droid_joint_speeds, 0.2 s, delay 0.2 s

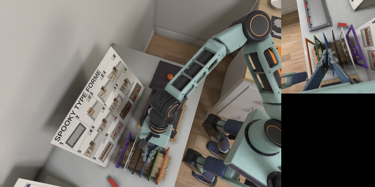R joints 30 61 89 114 131 -52 -29, 372 336 117, -12 46 -88, 97 24 -1, 2. Torso joints 253. Base. Camera 343 408 892, 24 -32 -91, -82 -58 -1

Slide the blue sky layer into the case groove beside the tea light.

[0.07, -0.15, 0.37, -0.23, 0.29, -0.38, -0.03, 1.00, 0.000, 0.000, 0.000, 0.00]
